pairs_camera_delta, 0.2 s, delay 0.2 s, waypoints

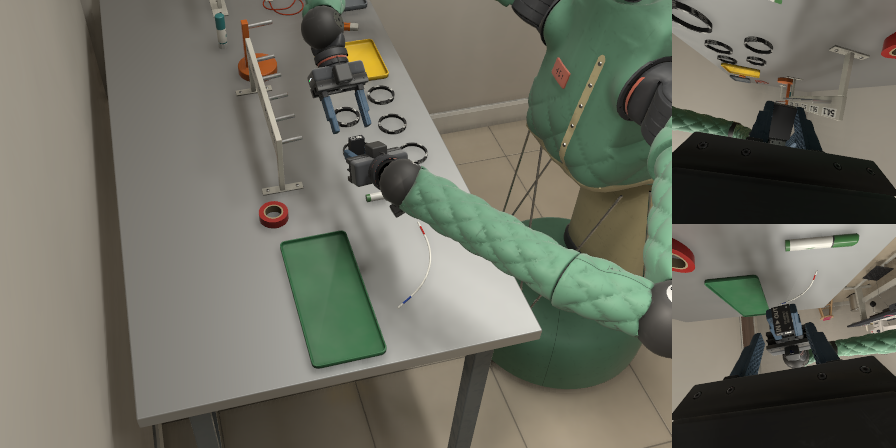R 30 -203 1610, 28 96 -10, 92 -24 31, 58. L 44 -142 1613, -38 -33 86, -92 24 -31, 29. Camera 2021, -1 -68 -73

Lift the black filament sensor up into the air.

R: position x=+5 y=+18 z=-3 | L: position x=+0 y=+0 z=+0 rotation rx=+0.0 ry=-0.1 rz=-0.1 grip=-27
